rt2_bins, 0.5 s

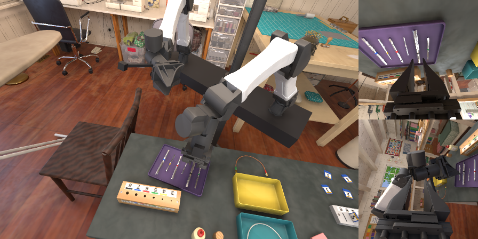R 534 40 256, 26 96 -7, 10 -9 -99, 28. L 551 207 53, 38 17 -91, -40 91 0, 20. Camera 821 329 547, -55 -43 -72, -69 72 9

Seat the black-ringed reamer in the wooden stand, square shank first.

0 128 131 129 127 120 129 159 128 128 128 128 128 128 187
